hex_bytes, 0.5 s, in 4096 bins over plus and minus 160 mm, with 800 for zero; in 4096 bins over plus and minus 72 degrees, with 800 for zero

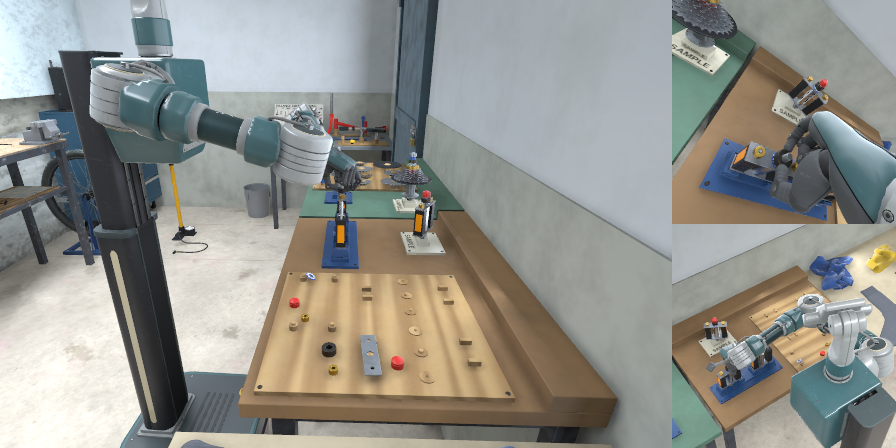R 18 326 1018, 0 100 1, 98 0 -19, 9, tips 17 30 106, 18 64 108, 7 44 63, -10 41 57, -22 41 52. Base. Camera 440, 0 38 92, 100 -1 0

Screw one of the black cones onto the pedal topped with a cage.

8057F77F77F57FDB4AFFF80080080080080080080080080080180E7F67FC80C7F6800800800
